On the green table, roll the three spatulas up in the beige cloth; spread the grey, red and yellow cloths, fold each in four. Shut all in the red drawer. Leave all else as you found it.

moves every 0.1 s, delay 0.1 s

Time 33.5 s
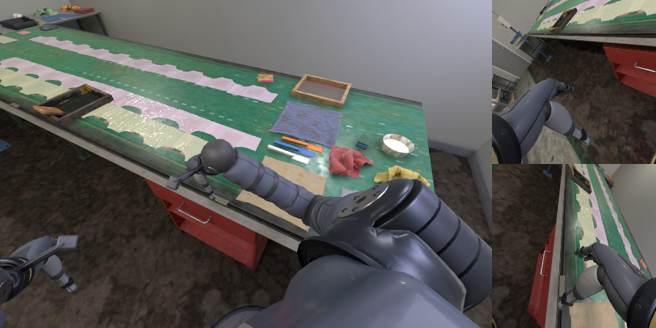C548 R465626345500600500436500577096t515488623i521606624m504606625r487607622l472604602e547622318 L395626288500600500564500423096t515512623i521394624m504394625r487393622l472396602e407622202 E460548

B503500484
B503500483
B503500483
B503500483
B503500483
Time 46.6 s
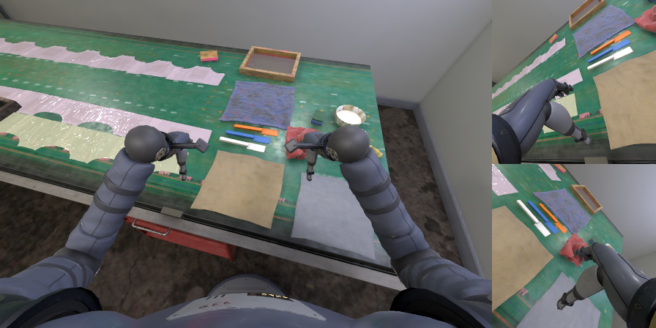C555 R545624342500600500500500600096t515488623i521606624m504606625r487607622l472604602e590620269 L455624343500600500499500400096t515512623i521394624m504394625r487393622l472396602e408620270 E500555

B500500441
B500500451
B500500464
B500500479
R498500500 L498500499
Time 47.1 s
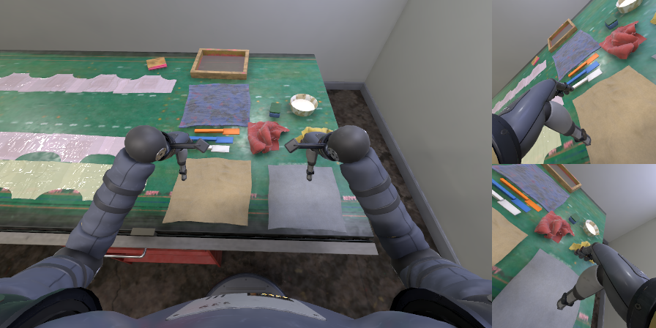C555 R545624342500600500500500600096t515488623i521606624m504606625r487607622l472604602e590620269 L455624343499600500499500400096t515512623i521394624m504394625r487393622l472396602e408620270 E500555

hold
L498500500
hold
hold
hold
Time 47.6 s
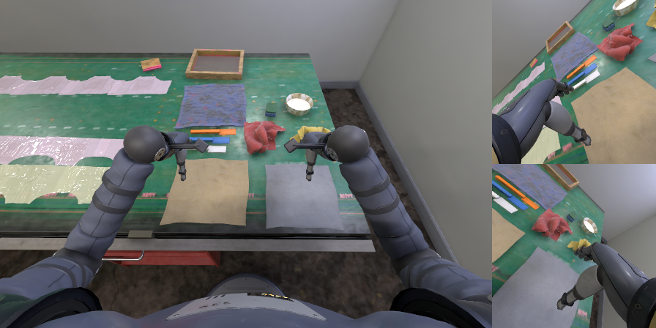C555 R545624343500600500500500600096t515488623i521606624m504606625r487607622l472604602e591620269 L454624343500600500499500400096t515512623i521394624m504394625r487393622l472396602e408620270 E500555

hold
Li501500500r500513502l500503502
Li502500500m501500500r501546492l502524507
Li502500500m502500500r502561468l506556494
Lr502548450l507560465
